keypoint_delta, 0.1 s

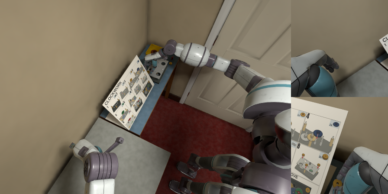R 39 1003 781, -14 94 -31, -93 -1 38, 9, tips 22 37 153, 24 76 155, 9 56 79. L -215 748 124, 0 100 0, 88 0 -47, 119, tips 21 14 152, 30 -130 154, 6 -130 154. Base. Camera 1897, 2 88 48, 100 -2 0

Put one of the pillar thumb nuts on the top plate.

R500501500496500502504500499t500501500i500499500m500500500 L500500500t500500500i500500500m500500500 B500500500
